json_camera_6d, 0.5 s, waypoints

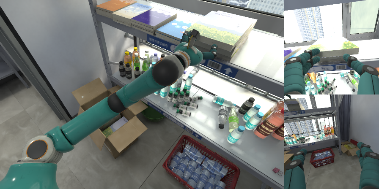R 7 721 305, 78 -42 46, 62 63 -47, 126, tips 0 -75 146, 12 74 147, -12 74 147. L 216 -185 539, 66 -54 53, 74 58 -34, 60, tips 0 39 145, 12 -38 146, -12 -38 146. Base. Camera 1477, -2 -67 -74
{"right": {"position": [0.007, 0.721, 0.305], "rotation": [0.087, -0.650, -0.755, 0.616, 0.631, -0.472], "gripper": 0.126, "thumb": [0.000, -0.075, 0.146], "index": [0.012, 0.074, 0.147], "middle": [-0.012, 0.074, 0.147]}, "left": {"position": [0.216, -0.185, 0.539], "rotation": [0.127, -0.615, -0.778, 0.744, 0.577, -0.335], "gripper": 0.060, "thumb": [0.000, 0.039, 0.145], "index": [0.012, -0.038, 0.146], "middle": [-0.012, -0.038, 0.146]}, "base": [0.000, 0.000, 0.000]}

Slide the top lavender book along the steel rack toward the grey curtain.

{"right": {"position": [0.007, 0.721, 0.305], "rotation": [0.087, -0.650, -0.755, 0.616, 0.631, -0.472], "gripper": 0.126, "thumb": [0.000, -0.075, 0.146], "index": [0.012, 0.074, 0.147], "middle": [-0.012, 0.074, 0.147]}, "left": {"position": [0.253, -0.217, 0.566], "rotation": [0.128, -0.613, -0.780, 0.744, 0.579, -0.333], "gripper": 0.060, "thumb": [0.000, 0.039, 0.146], "index": [0.012, -0.038, 0.146], "middle": [-0.012, -0.038, 0.146]}, "base": [0.000, 0.000, 0.000]}
